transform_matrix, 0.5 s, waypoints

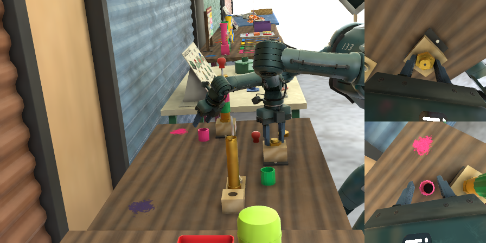R 634 -256 797, 47 -39 -79, -65 -76 -1, 58. L 349 -27 789, 1 0 -100, -86 -52 -1, 47. Base. Camera 362 1486 1339, 19 -94 -29, -98 -17 -10
right matrix: 0.601 -0.646 0.470 0.634 -0.513 -0.763 -0.392 -0.256 0.612 -0.005 -0.791 0.797; gripper: 0.058
left matrix: 0.515 -0.857 0.013 0.349 -0.857 -0.515 -0.001 -0.027 0.007 -0.010 -1.000 0.789; gripper: 0.047
base: 0.000 0.000 0.000

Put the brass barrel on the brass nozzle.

right matrix: 0.602 -0.646 0.470 0.634 -0.513 -0.763 -0.392 -0.256 0.612 -0.005 -0.791 0.797
left matrix: 0.516 -0.857 0.013 0.350 -0.857 -0.516 -0.001 -0.024 0.007 -0.011 -1.000 0.809; gripper: 0.056
